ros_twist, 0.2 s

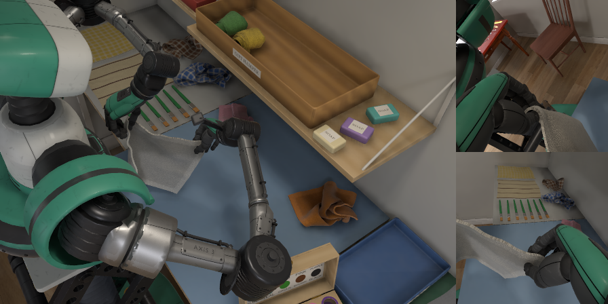R 357 39 221, -42 23 -88, 49 87 -1, 1, tips 15 41 122, 21 57 125, 4 56 124, -13 53 122, -27 55 110. L 208 122 318, 0 0 -100, 87 -49 0, 0, tips 17 -43 123, 21 -57 125, 4 -54 124, -12 -52 122, -27 -54 109. Base. Camera -26 -653 1092, 38 55 -75, 83 -56 1

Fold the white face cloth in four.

right_twist: {linear: {x: 0.028, y: -0.035, z: 0.029}, angular: {x: -0.19, y: -0.35, z: -0.05}}
right_gripper: {position: 0.000}
right_thumb: {thumb_x: 0.000, thumb_y: 0.000, thumb_z: 0.000}
right_index: {index_x: 0.000, index_y: 0.000, index_z: 0.000}
right_middle: {middle_x: 0.000, middle_y: 0.000, middle_z: 0.000}
right_ring: {ring_x: 0.000, ring_y: 0.000, ring_z: 0.000}
right_little: {little_x: 0.000, little_y: 0.000, little_z: 0.000}
left_twist: {linear: {x: -0.002, y: -0.003, z: -0.046}, angular: {x: 0.00, y: 0.00, z: -0.50}}
left_gripper: {position: 0.000}
left_thumb: {thumb_x: 0.000, thumb_y: 0.000, thumb_z: 0.000}
left_index: {index_x: 0.000, index_y: 0.006, index_z: 0.004}
left_middle: {middle_x: 0.000, middle_y: 0.000, middle_z: 0.000}
left_ring: {ring_x: 0.000, ring_y: 0.000, ring_z: 0.000}
left_little: {little_x: 0.000, little_y: 0.000, little_z: 0.000}
cmd_vel: {linear: {x: 0.000, y: 0.000}, angular: {z: 0.00}}
